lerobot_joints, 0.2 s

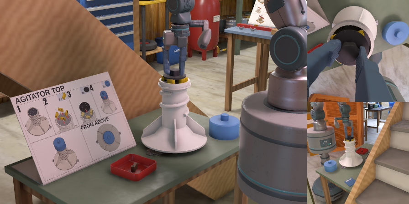R joints -12 25 117 -1 37 -145, 496 96 289, 1 0 -100, -39 -92 0, 36. Torso joints 255. Base. Camera -925 1053 778, 81 -48 -34, -51 -86 0
{"j1.pos": -11.8, "j2.pos": 25.4, "j3.pos": 116.7, "j4.pos": -0.6, "j5.pos": 37.4, "j6.pos": -144.5, "grip.pos": 40, "t1.pos": 254.8, "forward.pos": 0.0, "left.pos": 0.0, "turn_left.pos": 0.0}

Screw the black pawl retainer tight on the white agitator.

{"j1.pos": -12.1, "j2.pos": 24.9, "j3.pos": 117.7, "j4.pos": 0.1, "j5.pos": 36.8, "j6.pos": -126.5, "grip.pos": 0, "t1.pos": 254.7, "forward.pos": 0.1, "left.pos": 0.0, "turn_left.pos": 0.0}
